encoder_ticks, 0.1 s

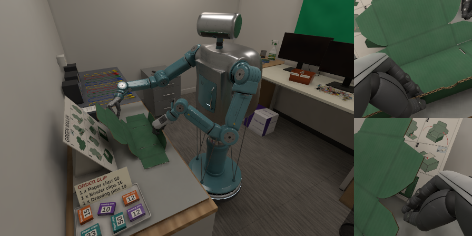R joints 59 17 -20 43 80 -58 -25, 676 -164 874, -4 63 -77, 93 31 20, 0, tips 14 42 123, 23 51 126, 3 50 125. L joints 26 14 -31 118 12 -85 53, 484 65 864, 2 -40 -92, -99 -12 3, 0, tips 15 -31 123, 21 -42 123, 4 -48 124. Torso joints 283. Base. Camera 719 895 1493, -33 -78 -54, -92 40 -1
2723,2243,1816,2533,2963,1385,1765,0,14,42,123,23,51,126,3,50,125,2341,2205,1698,3391,2185,1085,2653,0,15,-31,123,21,-42,123,4,-48,124,283,0,0,2048

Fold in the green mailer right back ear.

2668,2236,1824,2583,2951,1439,1816,0,14,44,123,22,50,125,4,50,125,2335,2205,1695,3380,2181,1092,2653,0,18,-56,114,18,-29,116,5,-41,120,282,0,0,2048
